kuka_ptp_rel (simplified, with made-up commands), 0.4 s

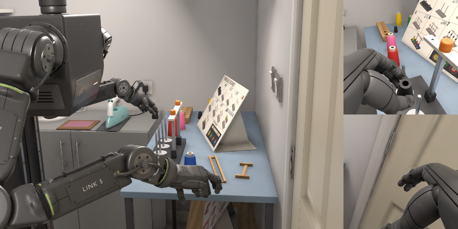R joints -9 41 -25 129 20 -41 38, 409 -112 1034, 21 42 -88, 92 22 32, 68, tips 12 -1 105, 20 80 105, 5 80 105, -8 34 55, -18 33 50. L joints -45 14 65 111 44 -44 55, 175 634 1037, 63 -1 -78, -2 -100 0, 17, tips 13 -23 104, 20 -52 105, 5 -54 105, -9 -35 47, -18 -35 42. Torso joints 914. Base. Camera 465 -953 1449, -13 96 -25, 99 13 -3

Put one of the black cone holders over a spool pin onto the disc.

R: PTP_REL {A1 -0.08, A2 0.03, A3 0.04, A4 0.05, A5 -0.02, A6 0.03, A7 0.01}
R: GRIP(68.3)
L: PTP_REL {A1 3.82, A2 1.16, A3 -2.07, A4 -0.75, A5 -4.35, A6 -1.39, A7 1.93}
L: GRIP(2.8)
